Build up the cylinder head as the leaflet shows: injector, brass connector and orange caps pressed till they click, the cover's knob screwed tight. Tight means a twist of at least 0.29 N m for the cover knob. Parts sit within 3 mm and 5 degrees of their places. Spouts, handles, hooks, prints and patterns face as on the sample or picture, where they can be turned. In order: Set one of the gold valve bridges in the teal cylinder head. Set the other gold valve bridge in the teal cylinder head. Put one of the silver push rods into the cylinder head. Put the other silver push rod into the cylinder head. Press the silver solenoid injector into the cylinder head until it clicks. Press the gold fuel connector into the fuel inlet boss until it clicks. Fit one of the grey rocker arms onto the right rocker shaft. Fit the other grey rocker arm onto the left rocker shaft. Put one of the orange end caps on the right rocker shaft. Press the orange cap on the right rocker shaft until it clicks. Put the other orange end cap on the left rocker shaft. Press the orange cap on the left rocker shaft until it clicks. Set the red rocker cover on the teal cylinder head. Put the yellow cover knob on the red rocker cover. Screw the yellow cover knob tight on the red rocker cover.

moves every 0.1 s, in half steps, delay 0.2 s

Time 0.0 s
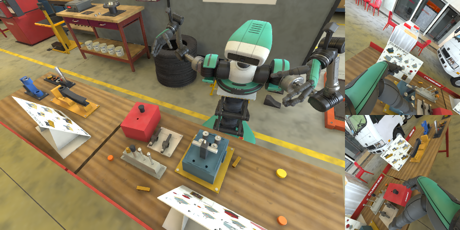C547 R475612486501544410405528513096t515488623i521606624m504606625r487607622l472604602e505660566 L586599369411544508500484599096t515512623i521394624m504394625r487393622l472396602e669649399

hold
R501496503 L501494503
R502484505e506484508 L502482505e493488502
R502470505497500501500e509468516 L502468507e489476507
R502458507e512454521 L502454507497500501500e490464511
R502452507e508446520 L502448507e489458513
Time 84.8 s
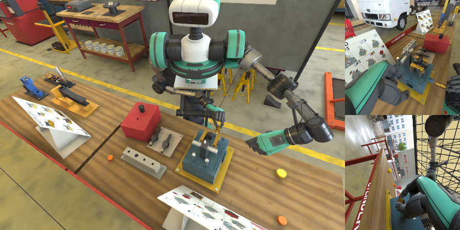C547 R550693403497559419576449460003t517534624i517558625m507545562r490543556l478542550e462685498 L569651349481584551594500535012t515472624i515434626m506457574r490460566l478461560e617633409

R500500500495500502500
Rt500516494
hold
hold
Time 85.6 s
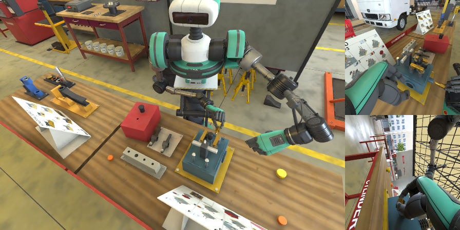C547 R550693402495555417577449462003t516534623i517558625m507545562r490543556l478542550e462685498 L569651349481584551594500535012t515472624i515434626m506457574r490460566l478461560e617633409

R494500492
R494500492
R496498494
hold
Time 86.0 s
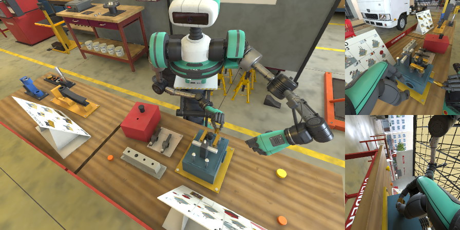C547 R548693399495556417577449462003t516534623i517558625m507545562r490543556l478542550e461685497 L569651349481584551594500535012t515472624i515434626m506457574r490460566l478461560e617633409

hold
hold
R496498494499500497500
R494498487
R491500484499502496500
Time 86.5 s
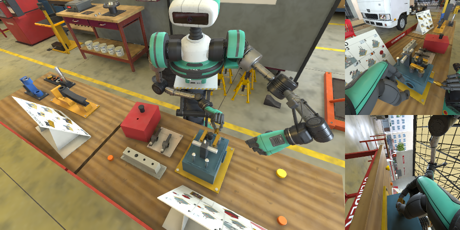C547 R548693399495555417577449462003t516534623i517558625m507545562r490543556l478542550e461685496 L569651349481584551594500535012t515472624i515434626m506457574r490460566l478461560e617633409

R493500485499502496500
R494500487499500497500
R493498489
hold
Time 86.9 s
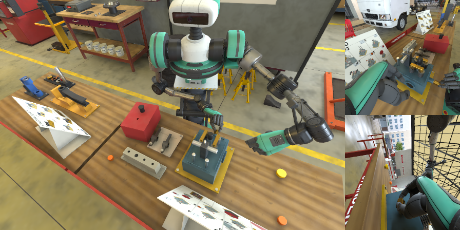C547 R546693395496555417575447461002t516534623i517558625m507545562r490543556l478542550e460685495 L569651349481584551594500535012t515472624i515434626m506457574r490460566l478461560e617633409

R496498494
hold
hold
R495500490501502504500
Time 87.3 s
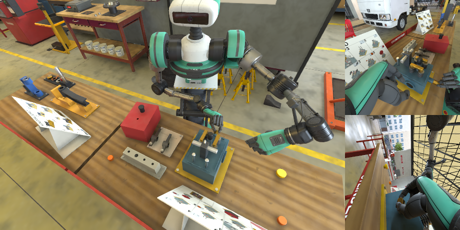C547 R546693395497555417575446462002t517534623i517558625m507545562r490543556l478542550e460685494 L569651349481584551594500535012t515472624i515434626m506457574r490460566l478461560e617633409

R492498487502502507500
R489498483504500508500
R488500481504500508500
R488500481
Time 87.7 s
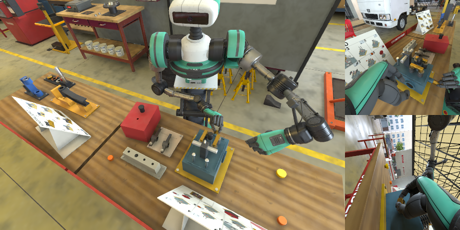C547 R546693395495556417577449461002t518534623i517558625m507545562r490543556l478542550e459685492 L569651349481584551594500535012t515472624i515434626m506457574r490460566l478461560e617633409

Rt497515495i502483493
Rt498516495
hold
hold
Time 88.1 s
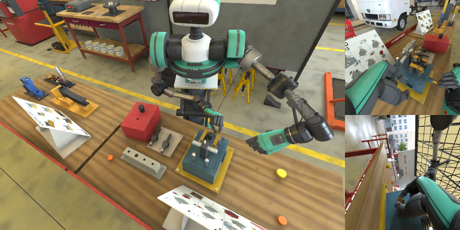C547 R546693394495557418578451461002t519534623i517558625m507545562r490543556l478542550e459685491 L569651350481584551594500535012t515472624i515434626m506457574r490460566l478461560e617633409

R486502478501502504500
R484502473502502507500
R481502470502504507500
R481502470502504507500
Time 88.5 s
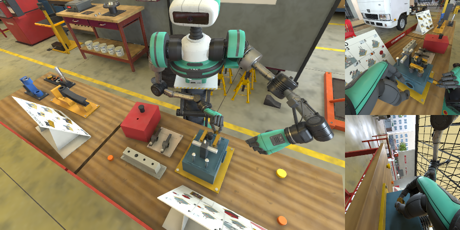C547 R546693394494558419579453461003t520534624i517557625m507545562r490543556l478542550e459685490 L569651350481584551594500535012t515472624i515434626m506457574r490460566l478461560e617633409

R481502470
hold
hold
R485504478
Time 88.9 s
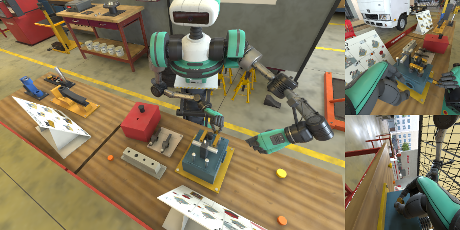C547 R546693394493559420580455460003t521533624i517556624m507545562r490543556l478542550e459685488 L569651350481584551594500535012t515472624i515434626m506457574r490460566l478461560e617633409

R488504485
R490502492
R492502497
R495502496
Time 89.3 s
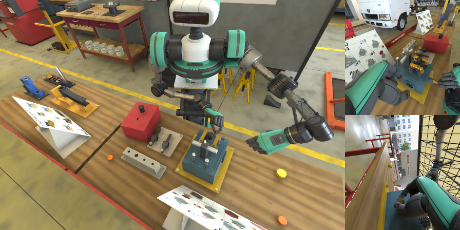C547 R546693394492559420580456460003t520533624i517557624m507545562r490543556l478542550e459685489 L569651349481584551594500535012t515472624i515434626m506457574r490460566l478461560e617633409

hold
hold
hold
R498500499500500500500
hold
